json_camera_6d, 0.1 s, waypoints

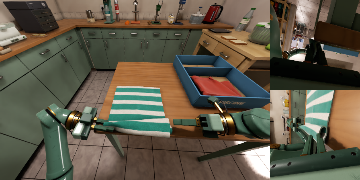R 163 126 350, -89 14 44, 46 34 82, 11. L -99 151 371, 94 27 22, 4 -71 71, 10. Base. Head 3 46. Camera 396, 0 -70 -72
{"right": {"position": [0.163, 0.126, 0.350], "rotation": [0.038, -0.930, 0.366, 0.461, 0.342, 0.819], "gripper": 0.011}, "left": {"position": [-0.099, 0.151, 0.371], "rotation": [-0.342, 0.656, 0.673, 0.040, -0.706, 0.708], "gripper": 0.010}, "base": [0.000, 0.000, 0.000], "head": [0.052, 0.798]}

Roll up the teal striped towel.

{"right": {"position": [0.178, 0.117, 0.342], "rotation": [-0.008, -0.971, 0.238, 0.423, 0.212, 0.881], "gripper": 0.011}, "left": {"position": [-0.099, 0.151, 0.371], "rotation": [-0.346, 0.657, 0.670, 0.033, -0.705, 0.708], "gripper": 0.005}, "base": [0.000, 0.000, 0.000], "head": [0.067, 0.800]}
